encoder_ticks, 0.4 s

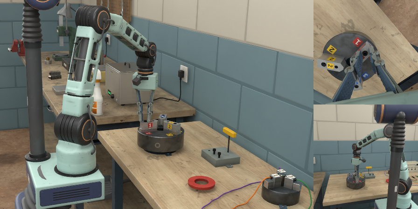R joints -40 11 -4 107 0 61 158, 375 256 149, 1 0 -100, -85 52 -1, 20. Torso joints 293. Base. Camera -259 -1382 690, 37 89 -27, 93 -38 3
1591,2172,2005,3270,2053,2741,3842,20,293,0,0,2048

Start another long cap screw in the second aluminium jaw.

1600,2159,2005,3243,2051,2780,3808,20,293,0,0,2048
